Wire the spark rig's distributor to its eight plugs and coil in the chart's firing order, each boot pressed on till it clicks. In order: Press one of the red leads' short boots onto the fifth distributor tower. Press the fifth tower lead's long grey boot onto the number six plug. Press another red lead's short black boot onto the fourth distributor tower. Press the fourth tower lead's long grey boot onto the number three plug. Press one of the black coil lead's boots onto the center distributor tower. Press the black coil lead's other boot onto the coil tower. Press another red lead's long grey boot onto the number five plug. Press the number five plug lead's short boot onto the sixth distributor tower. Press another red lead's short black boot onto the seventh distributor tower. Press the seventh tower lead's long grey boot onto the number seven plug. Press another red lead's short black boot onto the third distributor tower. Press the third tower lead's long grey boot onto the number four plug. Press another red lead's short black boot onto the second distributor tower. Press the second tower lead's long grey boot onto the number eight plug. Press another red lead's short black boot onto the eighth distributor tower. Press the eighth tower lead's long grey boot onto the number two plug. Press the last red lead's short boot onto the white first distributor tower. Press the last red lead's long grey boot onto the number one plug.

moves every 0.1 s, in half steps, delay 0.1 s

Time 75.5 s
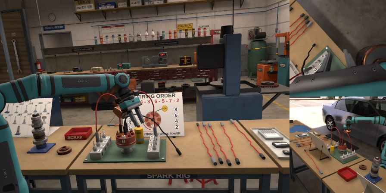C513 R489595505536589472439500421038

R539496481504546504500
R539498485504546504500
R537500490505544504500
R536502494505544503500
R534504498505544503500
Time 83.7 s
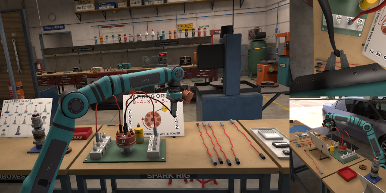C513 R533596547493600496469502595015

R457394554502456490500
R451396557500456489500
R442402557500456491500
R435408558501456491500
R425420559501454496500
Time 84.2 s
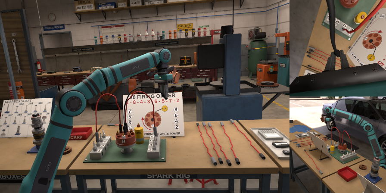C513 R523573560503600496438505578015

R417430561498454499500
R410446560496454501500
R407460558494456505500
R409480551490456507500
R417496549489458509500
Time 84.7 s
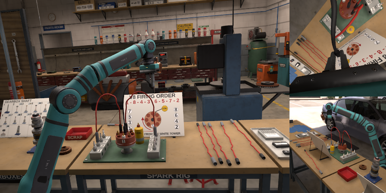C513 R504560574505600494414507551015

R430516543485458510500
R441528538483460510500
R450542532480460510500
R454550529480460508500
R453556526479460507500
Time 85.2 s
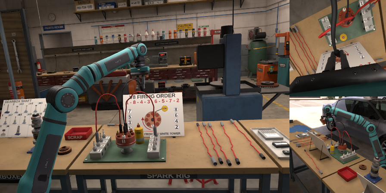C513 R490566583502598482402505520015

R449560523479462506500
R440562520476462502500
R433562521476462501500
R430560516474462497500
R433558508476462498500
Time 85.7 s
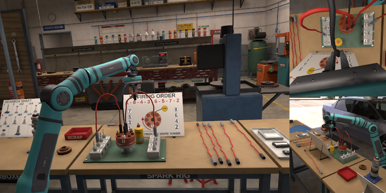C513 R477581589507594466401503488015

R448558498476462496500
R468558489477462495500
R492558477477462494500
R514558467477462492500
R534556460478464491500
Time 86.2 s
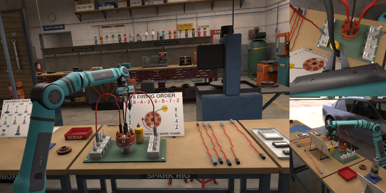C513 R470595587523585452409501459015

R544556457480466490500
R546554459484472491500
R542548463488478492500
R532538471495486494500
R521530478498490496500
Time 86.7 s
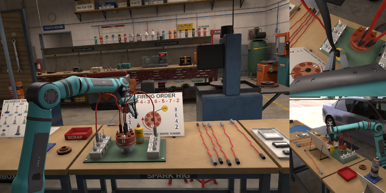C513 R479608578539576449421500439015

R510518487
hold
R498500499500500500500
R498498499
hold
R498498499
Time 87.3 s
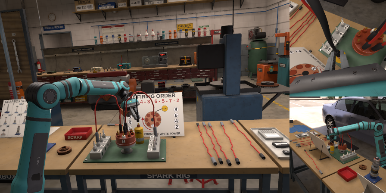C513 R482611576542576449423500437015

R498504499502500501500
R497510500503500503500
R498520499
R498524499
R498528499
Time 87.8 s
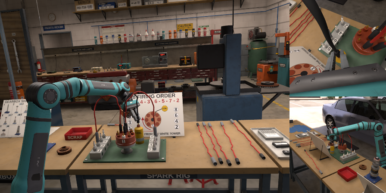C513 R482614576541577450423500437015

R497526500
R497522500
R498516499
R498502499
R498496499
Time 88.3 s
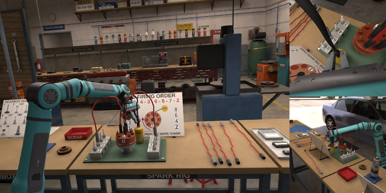C513 R482617576541576450423500437015

R498494499
hold
hold
R498494499501500498510
hold
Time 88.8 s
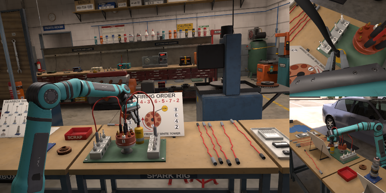C513 R482617576540577450423500437015

hold
hold
R495492503
R490482510
R483470517
R477460522
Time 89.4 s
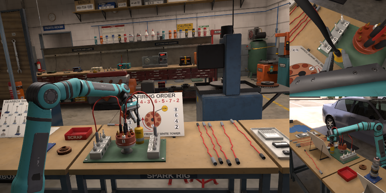C513 R481616577541577450423500437025

R470454530502500501500
R460452540505498504500
R444458555510492510513
R425472573518488520500
R411484584523484525500
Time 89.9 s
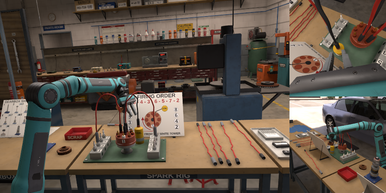C513 R474607585540579453424500435034

R403492588527484530500
R401490591529484533500
R400486596531486534500
R403484602531488534500
R405482606530488535500
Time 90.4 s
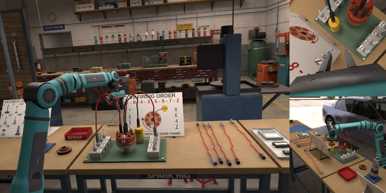C513 R453604605525594475432498426038

R410488609527488537500
R413496614525484536500
R419506617523482535500
R425516618522480536500
R430526619521482536500
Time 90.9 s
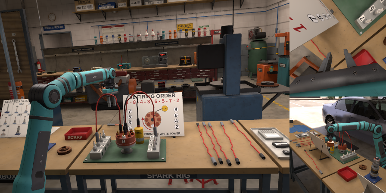C513 R433602631500600496442496419038

R435536620520482537500
R448550614519480535500
R463568607520478535500
R482584593520476533500
R502598574519472531500
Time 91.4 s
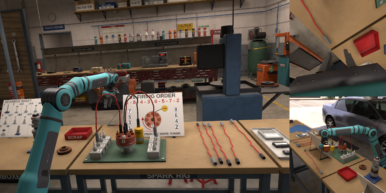C513 R419612657473596508457495410038

R517600554517474525500
R522594535513478518500
R514578518508486512500
R507564508506492507500
R503544503503496503500
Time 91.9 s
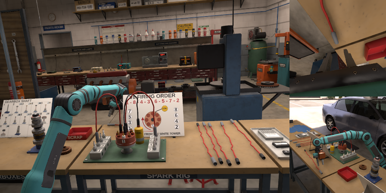C513 R422633669454588511474499403038

hold
R502508500
hold
hold
hold
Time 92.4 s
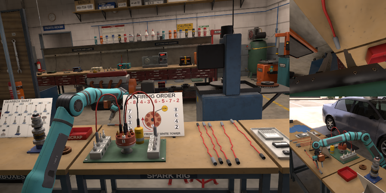C513 R422639670453587511476500403038

hold
R499518496
R501538496
R501550496
R499548496
R499540496
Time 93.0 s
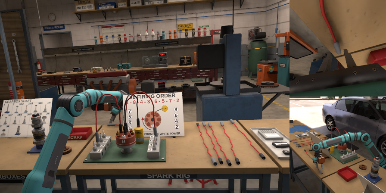C513 R422646670453587511476500403038

R500530498
R500518498
hold
hold
R500496498500498500462
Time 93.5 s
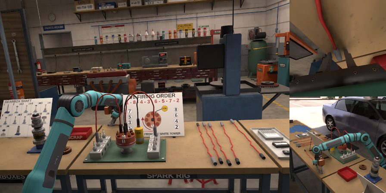C513 R422652669453587511476500403038

hold
hold
hold
hold
hold
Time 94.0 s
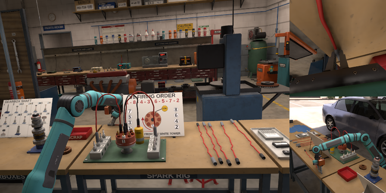C513 R422652669453587511477500403012

R496476499501500498500
R491454496501500494500
R476430487497500488500
R464420478495500479500
R445416468493498469500
R431416461493496461500
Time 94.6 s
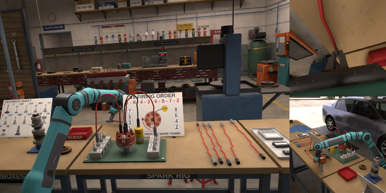C513 R419642668459591510477500403012

R424420454491496455500
R424420454492496455500
R424418451490496455500
R426414448490498455500
R427410443490498453500
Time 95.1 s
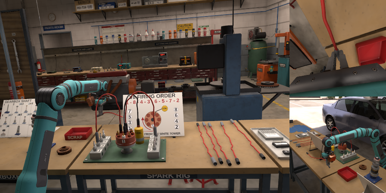C513 R403624658490599503480501402012

R431406440491498455500
R436404435491496455500
R440404432491496455500
R445404425492498455500
R451406417494498456500
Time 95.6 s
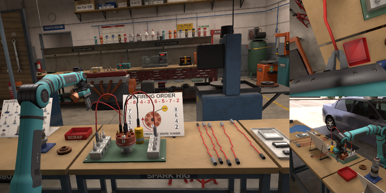C513 R387603645526596497483501401012

R460410407495498456500
R467412400495498456500
R481420392493498457500
R494432384494498458500
R514454377496498458500
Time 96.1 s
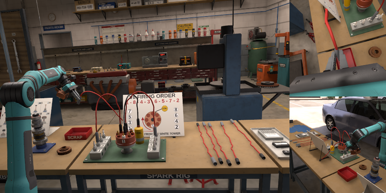C513 R378583624557582494485503401012

R528476373496496460500
R546506381497492464500
R558530390498490468500
R567550400497488474500
R570560407498486478500
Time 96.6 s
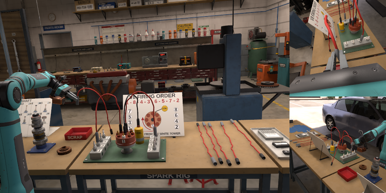C513 R385580597579561495491504400012

R574566415499482484500
R576568418499478488500
R581570425498476492500
R581570430498476494500
R582570439498476498500
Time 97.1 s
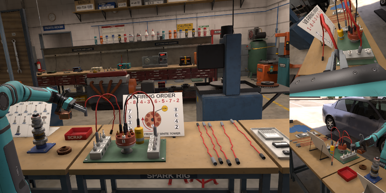C513 R402595578587549507506503400012

R577568447496478500500
R566562460496482499500
R553554475498488500500
R537544487
R526536493500496500500
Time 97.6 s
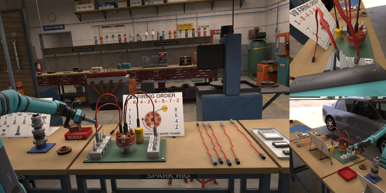C513 R419610568586548519521500402012

R513522497
hold
hold
hold
hold
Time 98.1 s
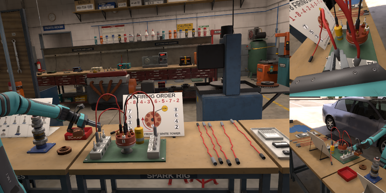C513 R422615567585548520523500403015

R500498498
hold
hold
R503498497
hold
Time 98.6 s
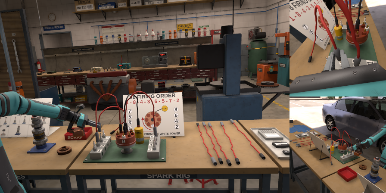C513 R423615567585548520523500403018

hold
hold
hold
R498506500500500498500
R496514499
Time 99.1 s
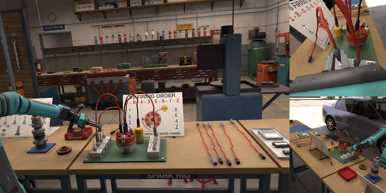C513 R423616567585548520523500403018

R496522499500500498500
R499528498
R500536498
R500538498
R499536498
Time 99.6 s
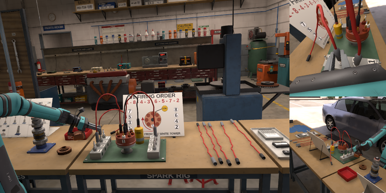C513 R423621567586547520523500403018

R499532498
R499524498
R500516500
R500504500
R500496500
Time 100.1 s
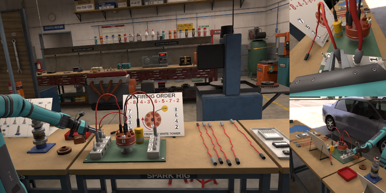C513 R423626567587545520523500403018

hold
hold
hold
R499496498502500500510
R499496498502500500509
